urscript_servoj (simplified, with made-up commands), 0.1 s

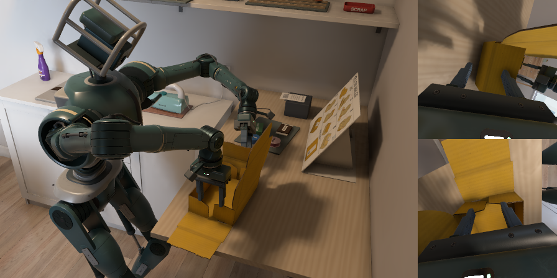R joints 122 31 -124 105 -69 68 -18, 446 -132 993, 5 0 -100, -99 16 -5, 58. L joints 94 59 -97 104 -61 49 -147, 489 146 1011, 18 -68 -71, -9 -73 67, 66. Torso joints 390. Base. Camera 692 -993 1726, -25 83 -51, 95 30 3
right: servoj([2.1235, 0.5362, -2.1630, 1.8378, -1.2065, 1.1793, -0.3169])
right: rq_move(120)
left: servoj([1.6466, 1.0237, -1.6923, 1.8123, -1.0646, 0.8630, -2.5700])
left: rq_move(102)
set_torso([0.390])
set_base([0.000, 0.000, 0.0000])

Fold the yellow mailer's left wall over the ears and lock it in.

right: servoj([2.0896, 0.5303, -2.1821, 1.8262, -1.2169, 1.1628, -0.3228])
right: rq_move(116)
left: servoj([1.6222, 1.0179, -1.7105, 1.8801, -1.1538, 0.7096, -2.4692])
set_torso([0.389])
set_base([0.000, 0.000, 0.0001])
